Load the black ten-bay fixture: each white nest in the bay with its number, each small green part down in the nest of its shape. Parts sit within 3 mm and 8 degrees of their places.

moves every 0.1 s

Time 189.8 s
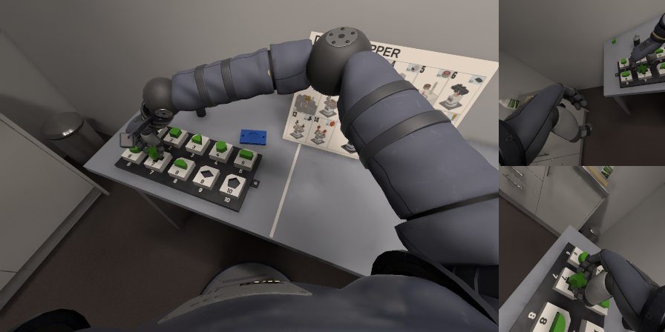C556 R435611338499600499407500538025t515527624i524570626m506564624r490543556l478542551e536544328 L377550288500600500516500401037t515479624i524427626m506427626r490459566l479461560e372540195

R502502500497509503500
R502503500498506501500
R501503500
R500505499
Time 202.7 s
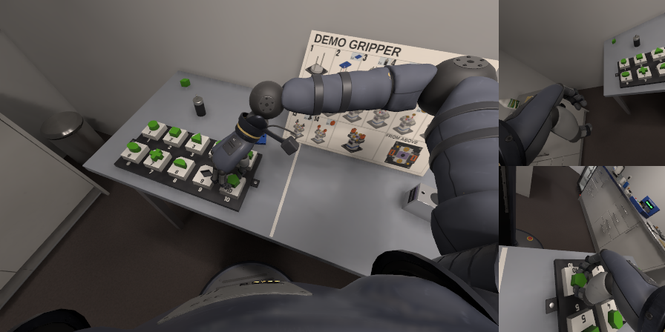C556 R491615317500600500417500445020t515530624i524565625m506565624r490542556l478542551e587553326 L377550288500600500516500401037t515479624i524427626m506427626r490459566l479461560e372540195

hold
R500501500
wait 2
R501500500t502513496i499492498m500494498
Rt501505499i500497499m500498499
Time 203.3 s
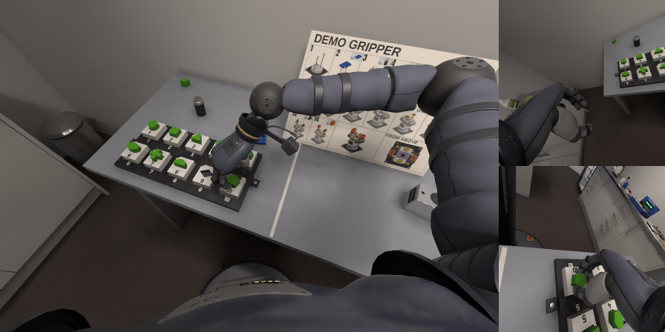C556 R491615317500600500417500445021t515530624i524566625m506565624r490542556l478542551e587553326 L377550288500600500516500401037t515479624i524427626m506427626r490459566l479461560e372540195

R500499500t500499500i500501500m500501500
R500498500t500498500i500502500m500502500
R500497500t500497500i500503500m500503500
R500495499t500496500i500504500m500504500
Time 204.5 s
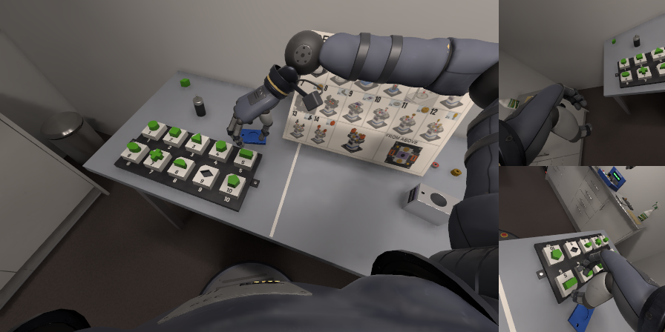C556 R504598340500600500402500481039t515520624i524574625m506574625r490542564l478540558e599544319 L377550288500600500516500401037t515479624i524427626m506427626r490459566l479461560e372540195

R520501537500517500500r500499501l501500501e511500493
R512500523500511500500r500499501e506499496
R505500510e503499498
R502500503501502500500r500499501
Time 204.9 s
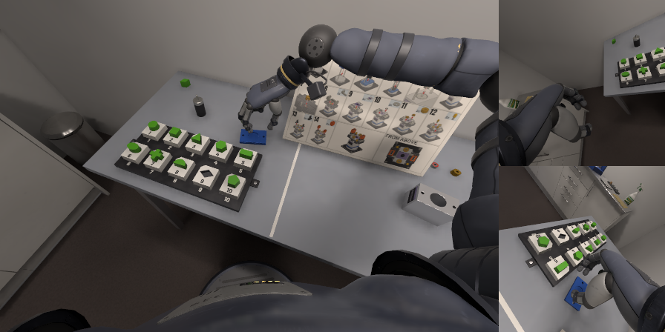C556 R509599349500600499400500494039t515520624i524574625m506574625r490541565l479540559e603544317 L377550288500600500516500401037t515479624i524427626m506427626r490459566l479461560e372540195

Rl500499501
R500500499
B500500501
B500500511
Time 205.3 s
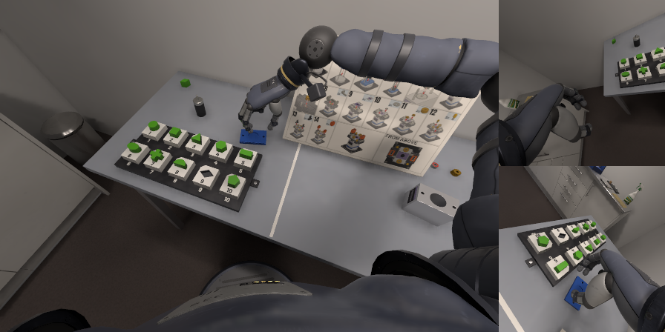C556 R509599349500600500400500495039t515520624i524574625m506574625r490540566l479539560e603544317 L377550288500600500516500401037t515479624i524427626m506427626r490459566l479461560e372540195

B500500528
L499500499 B500500543
R498500499 L498500498 B500500545
B500500535
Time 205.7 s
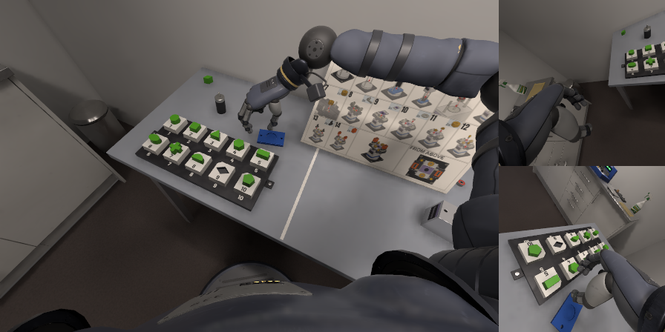C556 R509599349500600500400500495039t515520624i524574625m506574625r490540566l479539560e604544316 L377550288500600500516500401037t515479624i524427626m506427626r490459566l479461560e372540196

B500500518
R502500501 B502500512
R503500501 L503500502 B506500521
R500500501 L500500501 B510500539
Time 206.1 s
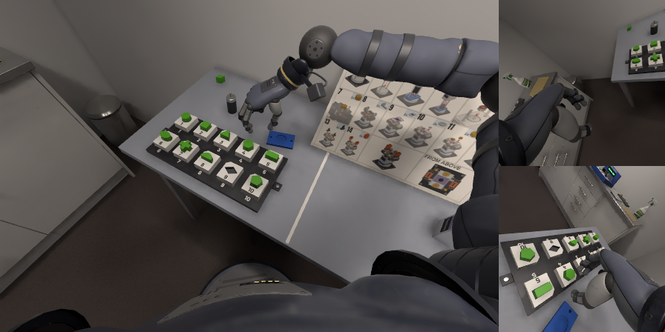C556 R509599349500600500400500495039t515520624i524574625m506574625r490540566l479539560e602544317 L377550288500600500516500401037t515479624i524427626m506427626r490459566l479461560e371540195

L497501500 B513501554
R496500500 B515501564
B516501568
B516501568
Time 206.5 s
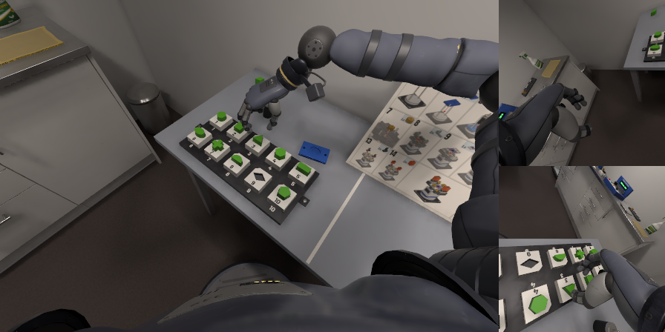C556 R508599349500600500400500495039t515520624i524574625m506574625r490540566l479539560e605544314 L377550288500600500516500401037t515479624i524427626m506427626r490459566l479461560e372540197

R501500500500499500500 B515501564
B513501556
B510501543
B507500527
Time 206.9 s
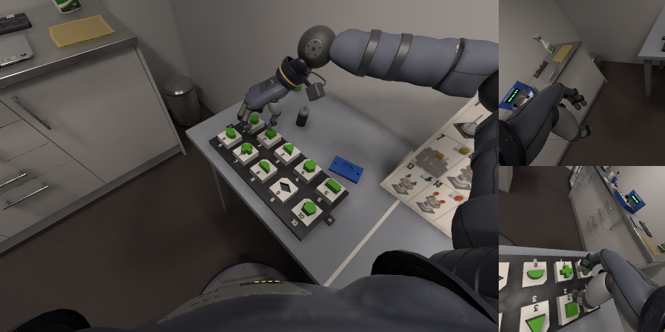C556 R508599349500600500400500494039t515520624i524574625m506574625r490540566l479539560e603545317 L377550288500600500516500401037t515479624i524427626m506427626r490459566l479461560e372540194

R502499499500501500500
R504500500 L503499501
R503500500
hold
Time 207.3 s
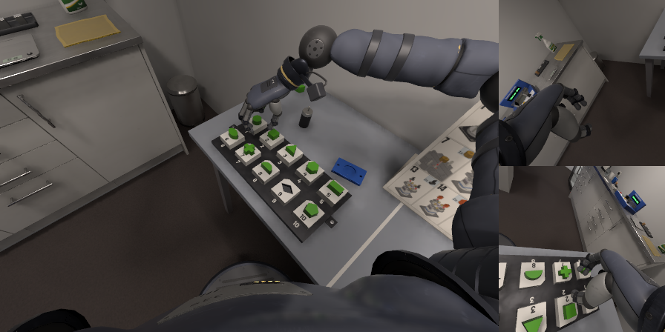C556 R509599349500600500400500495039t515520624i524574625m506574625r490540566l479539560e602545317 L377550288500600500516500401037t515479624i524427626m506427626r490459566l479461560e372540195

hold
hold
hold
R501500501m500499500
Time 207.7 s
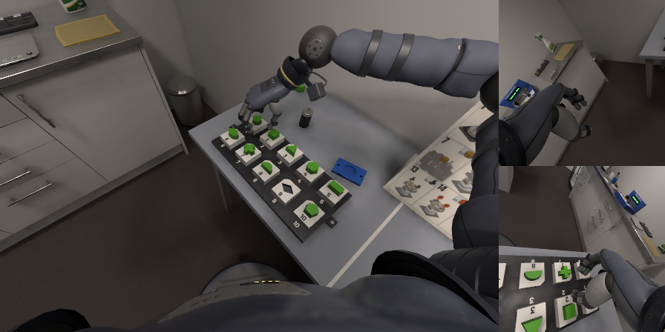C556 R509599349500600500400500495039t515520624i524574625m506574625r490540566l479539560e603545317 L377550288500600500516500401037t515479624i524427626m506427626r490459566l479461560e372540195

R504500506500503500500t500501500
R508500514500507500500t500508499i499497500m500496499r500500499l500501499
R516500528500514500500t500501500i499500500m500499499r499500500
R523500541500519500500t500507499i499496500m500496499r500500499
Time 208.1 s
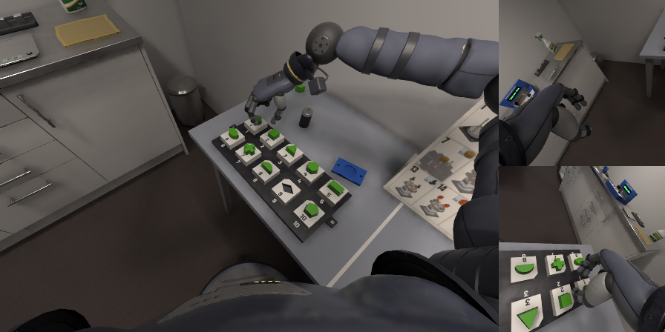C556 R514599358500600500400500510034t515524624i523573625m506572625r490540565l478539559e604545316 L377550288500600500516500401037t515479624i524427626m506427626r490459566l479461560e372540195

R529500550500523500500t500499501i500498501m500499501r500500501l500500501e504498497
R531500555500526500500t500503500i500498500m500498500r501500500l501500500e501496499
R531499557501527500500t501511498i500495499m500494499r500501498l501500498e498495501
R531499557501527500500t500498500i501500500m500501500r500500501l501500500e494496504
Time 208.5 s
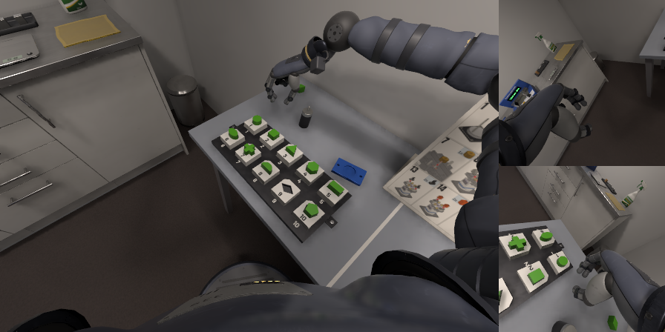C556 R527599381499600499411500546022t516531623i523568625m506567624r490541565l479540558e604544316 L377550288500600500516500401037t515479624i524427626m506427626r490459566l479461560e372540195

R531499557501527499500m500502501r500500501l500500501e490496506
R532501557501527499500e486499509
R531505557501527500500t500497501e481500512
R531512556500527500500
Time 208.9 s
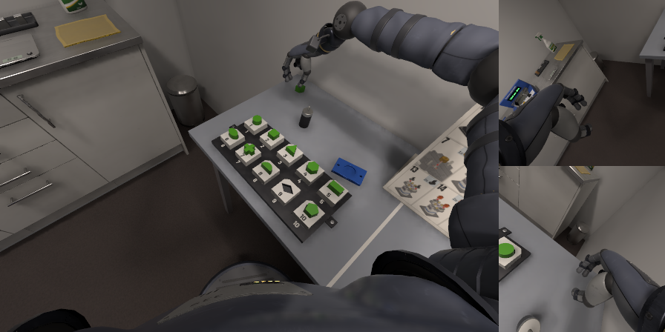C556 R540601406499600499436500577032t515523624i524571625m506570625r490540566l479539560e598543320 L377550288500600500516500401037t515479624i524427626m506427626r490459566l479461560e372540195

R529523552501525499500
R525532546501522499500
R518529534501516499500
R510520521501510499500
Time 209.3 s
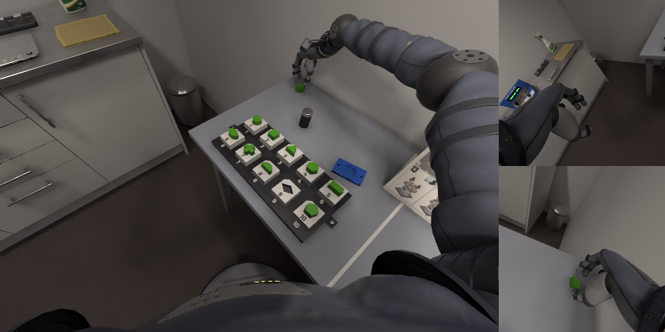C556 R550612423500600499460501592032t515523624i524571625m506570625r490540566l479539560e585551326 L377550288500600500516500401037t515479624i524427626m506427626r490459566l479461560e372540194

R504509510501505500500
R501503503
hold
hold
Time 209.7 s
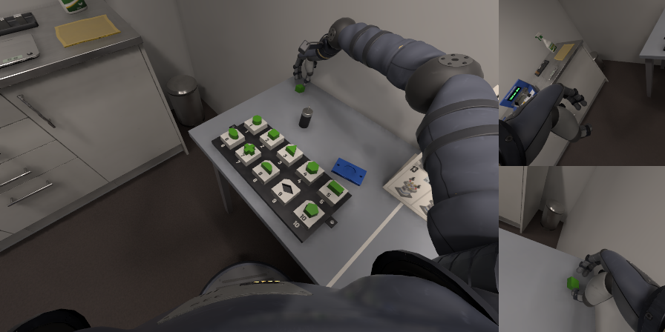C556 R551613424500600500463500593032t515523624i524571625m506570625r490540566l479539560e582553327 L377550288500600500516500401037t515479624i524427626m506427626r490459566l479461560e372540195

hold
hold
R500508500
R500516500
R500518500
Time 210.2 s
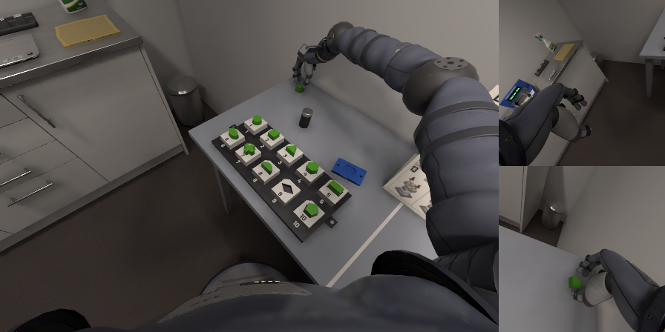C556 R550617424500600500462500593032t515523624i524571625m506570625r490540566l479539560e582555327 L377550288500600500516500401037t515479624i524427626m506427626r490459566l479461560e372540195

R500514500
R500508500
R500502500
hold
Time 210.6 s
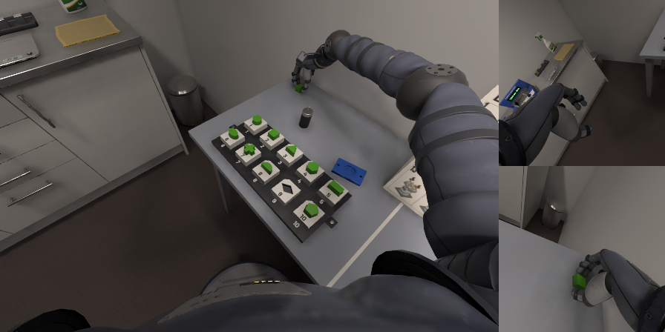C556 R550621424500600500462500593032t515523624i524571625m506570625r490540566l479539560e581557327 L377550288500600500516500401037t515479624i524427626m506427626r490459566l479461560e372540195

hold
R501500500t500505500i500495500m500495500
R501501500t500512500i500488500m500488500
Rt500505500i500495500m500496500
Rt500508498i499496499m500497498r500500499l500500499
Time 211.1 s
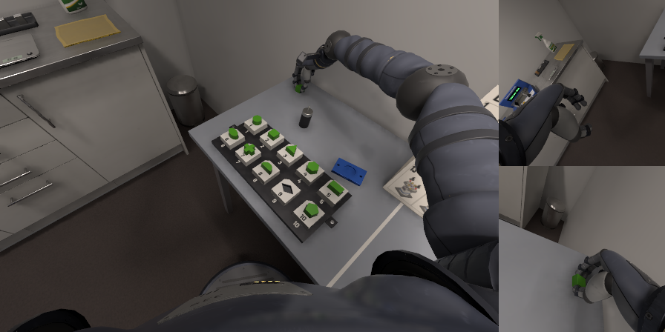C556 R551621424500600500463500593018t515530625i524563626m506563626r490540566l479539560e581557327 L377550288500600500516500401037t515479624i524427626m506427626r490459566l479461560e372540195

R500499500t501515495i498494498m500494497r500500497l500500497
R499497499t502522493i498490497m500490496
R497490493500496500500t502519493i499489496r500500497l501500497
R494482485500490500500t502519493i499489496m499490496r500500497l501501498e520486493
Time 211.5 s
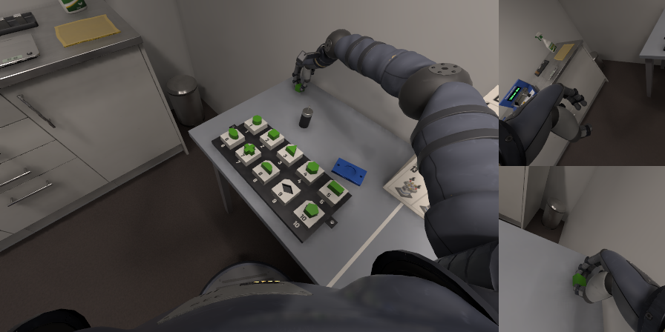C556 R550619423500600500460500592015t515533624i524563625m507563625r491540563l479539557e583556327 L377550288500600500516500401037t515479624i524427626m506427626r490459566l479461560e372540194

R488469471500481500500l501501498e531479489
R482460457500472500500i498490497r500500497l500500498e537478483
R479458446500466500500e537483481
R479464440499462500500r499500497l500500498e531491482
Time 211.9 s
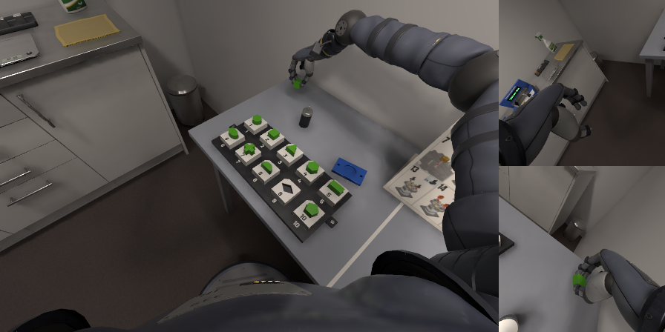C556 R543604407500600501430500571015t515533624i524563625m506563625r491540560l479540554e597547321 L377550288500600500516500401037t515479624i524427626m506427626r490459566l479461560e372540195

R481478438499460500500e525497484
R483491438499460500500e520502486
R485498437499460500500r500501499l500501498e517506487
R487500436498460501500e514506489
